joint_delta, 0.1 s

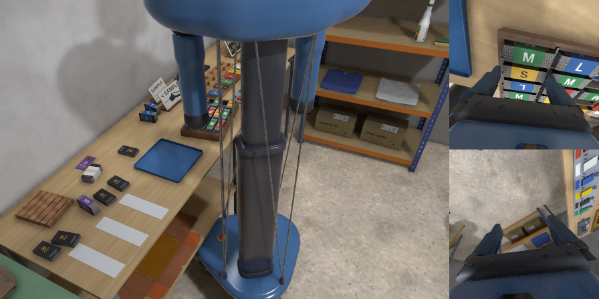R joints 20 -6 136 0 -111 33, 396 -331 252, 30 -11 -95, 78 60 18, 94. L joints 5 -10 108 9 -103 -118, 356 207 78, -7 -15 -99, 91 -42 0, 92. Torso joints 790. Base. Camera -1069 241 1040, 77 -9 -63, -14 -99 -3

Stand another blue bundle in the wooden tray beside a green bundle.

R499500500500500500500 L521512529502459505500 B500500500
